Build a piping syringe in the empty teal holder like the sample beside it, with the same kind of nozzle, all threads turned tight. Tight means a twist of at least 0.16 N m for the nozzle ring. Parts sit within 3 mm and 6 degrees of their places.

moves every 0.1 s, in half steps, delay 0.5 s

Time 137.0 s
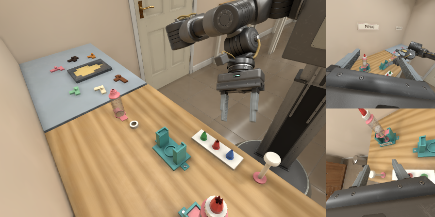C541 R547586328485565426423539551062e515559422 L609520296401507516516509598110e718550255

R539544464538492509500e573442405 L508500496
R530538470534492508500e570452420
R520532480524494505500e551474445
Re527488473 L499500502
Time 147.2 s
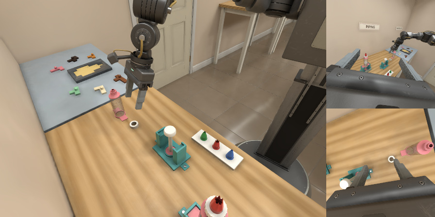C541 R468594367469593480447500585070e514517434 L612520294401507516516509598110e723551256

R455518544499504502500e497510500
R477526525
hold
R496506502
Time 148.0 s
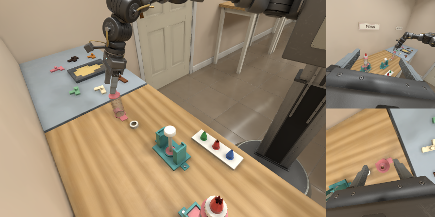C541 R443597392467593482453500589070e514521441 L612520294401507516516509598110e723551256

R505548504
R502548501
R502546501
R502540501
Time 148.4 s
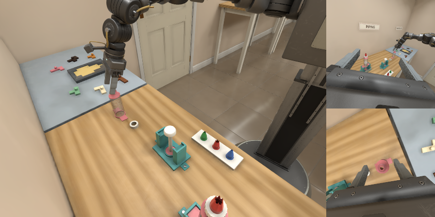C541 R442597392467593482454500589070e513522441 L612520294401507516516509598110e723551256

R500530500
R500524500500500500486
R500516500
R502512501
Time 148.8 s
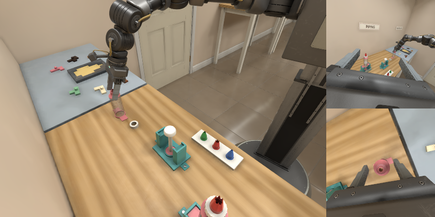C541 R443606392467593482454500589070e513525442 L612520294401507516516509598110e723551256

hold
hold
hold
R500498500500500500478
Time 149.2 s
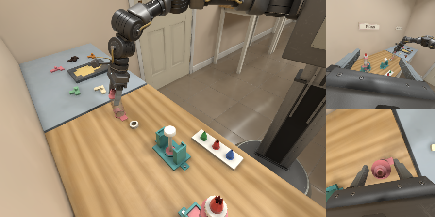C541 R443612392467593482454500589065e512529441 L612520294401507516516509598110e723551256

hold
hold
hold
R500496500
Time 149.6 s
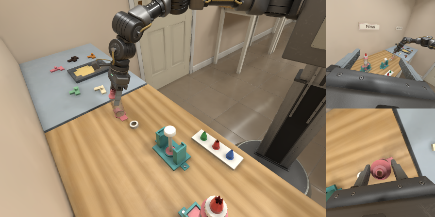C541 R443613392467593483454500589056e512530441 L612520294401507516516509598110e723551256

R500490500
R500480500
R500468500
R502470501
R501480498
hold
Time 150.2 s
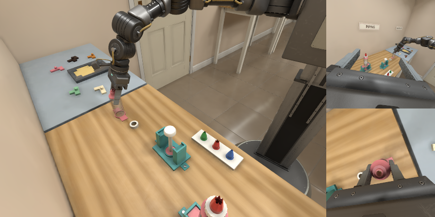C541 R443613392467593483454500589046e512530441 L612520294401507516516509598110e723551256

hold
hold
R509482494
R522464484
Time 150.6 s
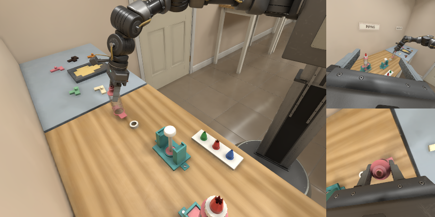C541 R443608392467593482454500589046e513527441 L612520294401507516516509598110e723551256

R543446462
R562444444
R574442430
R579444427e507458480
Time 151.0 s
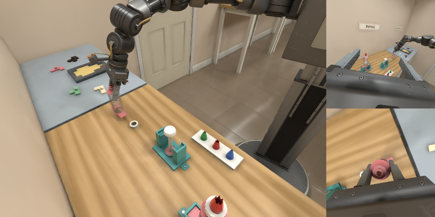C541 R443607392467593483454500589046e513527441 L612520294401507516516509598110e723551256

R583444425500498500500
R583444425
R582446426
R580446425
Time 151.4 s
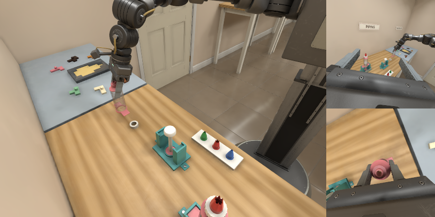C541 R450599386466593482454500589046e513522442 L612520294401507516516509598110e723551256

R582450424e513460445
R583454422500498497500e521446438
R585460419e526446432
R585468419e526456427
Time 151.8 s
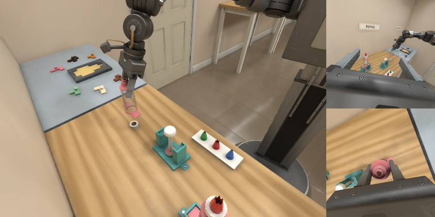C541 R465589372466592482453500588046e515515438 L612520294401507516516509598110e723551256

R580484422e528462426
R568496431e527470430
R550514450
R530524470
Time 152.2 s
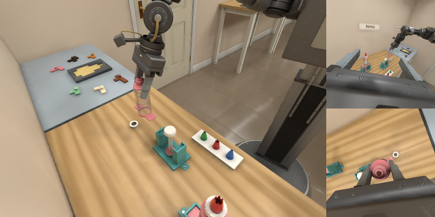C541 R480579357467592482453500588046e517507428 L612520294401507516516509598110e723551256

R513522490
hold
R499502502
hold
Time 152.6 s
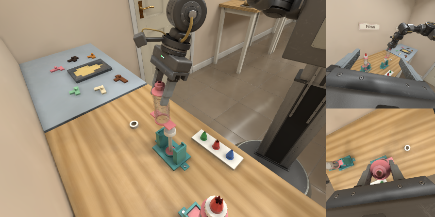C541 R495575342467593482452500588046e522499414 L612520294401507516516509598110e723551256

hold
R501504498
R502510501
R502516501
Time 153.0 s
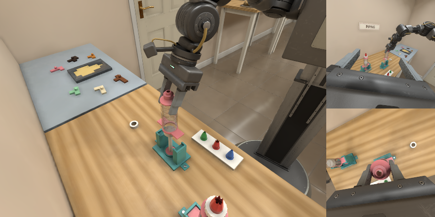C541 R499579338468593482452501588046e523500410 L612520294401507516516509598110e723551256

R500518503
R500522500
R500526500
R500532500
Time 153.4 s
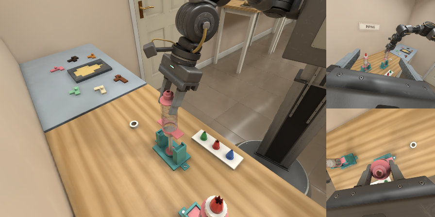C541 R499579338467593482452501588046e523501410 L612520294401507516516509598110e723551256

R498542499
R498546499501498498500
R498544499
R500536500
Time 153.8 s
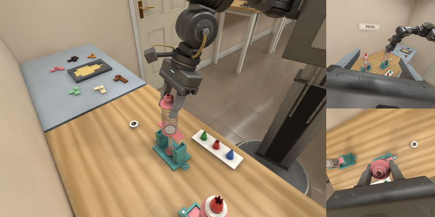C541 R499582339467593482452501588046e522502410 L612520294401507516516509598110e723551256

R499528502
hold
hold
hold
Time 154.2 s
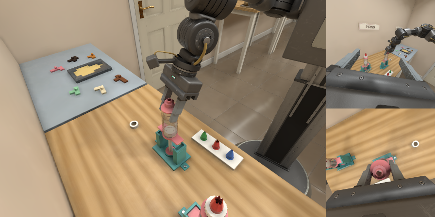C541 R499587338466592482452500588046e521505409 L613520294401507516516509598110e723551256

R498514499
R500518500
R499520502
R499522502
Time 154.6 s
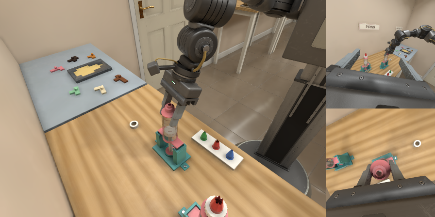C541 R499590339466592481452500588046e521507409 L613520294401507516516509598110e723551256

R499520502
R499520502
R500520500
R500520500
R499524502
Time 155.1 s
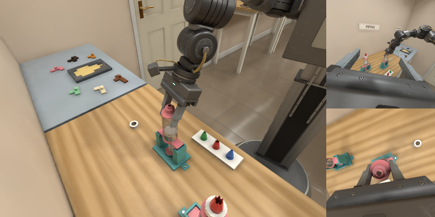C541 R499591339466592481452500588046e520508409 L613520294401507516516509598110e723551256

R497502500
hold
hold
hold
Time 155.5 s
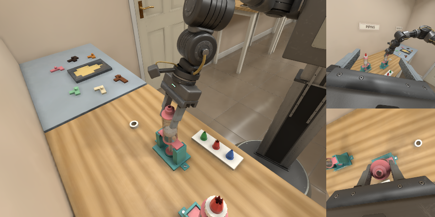C541 R499592339466592481452500588046e520508409 L613520294401507516516509598110e723551256

hold
hold
R499500502
hold
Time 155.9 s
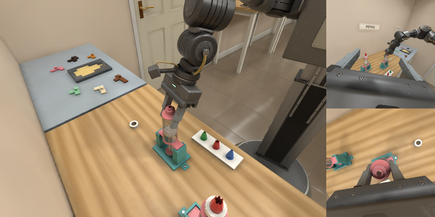C541 R499592338467593482452500587046e520508409 L612520294401507516516509598110e723551256

R500498503
hold
R502502501
R500506500501502498500
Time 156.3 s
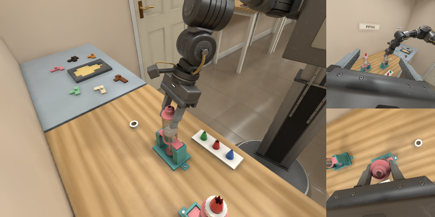C541 R499592338467593481451500587046e520508409 L612520294401507516516509598110e723551256

R500508500
R500512500
R499514502
R497516500
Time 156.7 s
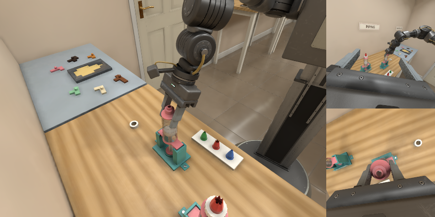C541 R499592339467593481452500587046e520508409 L612520294401507516516509598110e723551256

hold
hold
hold
hold
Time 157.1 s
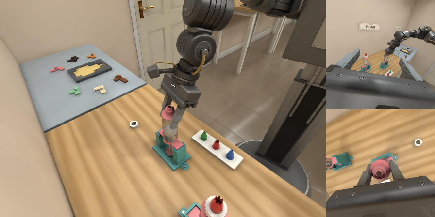C541 R499592339467593482452500588046e520509408 L612520294401507516516509598110e723551256

hold
R497512500
R497514500
R497516500
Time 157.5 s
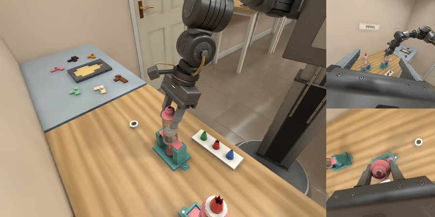C541 R499593339467593482452500588046e520509408 L613520294401507516516509598110e723551256

R497518500
R497520500
R497522500
R497522500
hold
R498502499
hold
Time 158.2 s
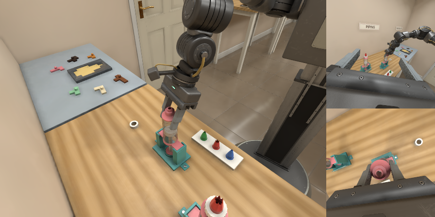C541 R499594339467593482452500588046e520510408 L613520294401507516516509598110e723551256

hold
hold
hold
hold
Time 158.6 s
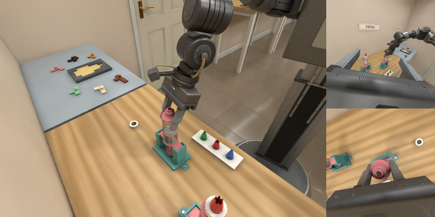C541 R499594339467592482452500588046e520510408 L613520294401507516516509598110e723551256

R499502502500500500517
hold
hold
hold
